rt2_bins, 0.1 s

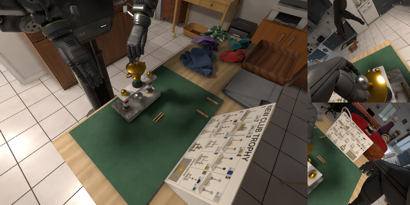R 403 -196 355, -7 -2 -100, 100 4 -7, 81, tips 13 -13 102, 18 92 103, 3 92 104, -11 92 101, -23 89 85. L 404 0 315, 0 1 -100, -39 92 1, 27, tips 13 -13 105, 13 -66 105, 6 -37 59, -8 -34 53, -18 -33 46. Base. Camera 777 -321 657, -39 47 -79, 74 67 3

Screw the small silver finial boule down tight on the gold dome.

0 128 128 128 128 128 128 0 128 128 128 128 128 128 128 128 128 128 128 128 128 128 128 128 127 127 128 128 162 170 128 128 128 128 128 128 128 129 129 128 128 129 128 128 128 128 128 128
